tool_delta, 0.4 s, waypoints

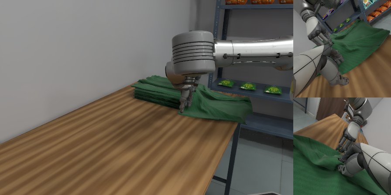R 240 388 1107, -3 100 -3, -63 -4 -77, 0, tips 18 45 132, 25 61 135, 6 61 135, -11 56 132. L 182 423 975, 2 100 3, -44 4 -90, 56, tips 13 -14 134, 25 -87 135, 6 -87 135, -11 -88 131. Base. Camera 475, 0 36 93, 100 0 0

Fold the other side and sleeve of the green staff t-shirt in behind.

R500500500t501512496i498491496m500496498r500500500 L500497523500500500501t500499500i500500500m500500500r500501500 B500500500
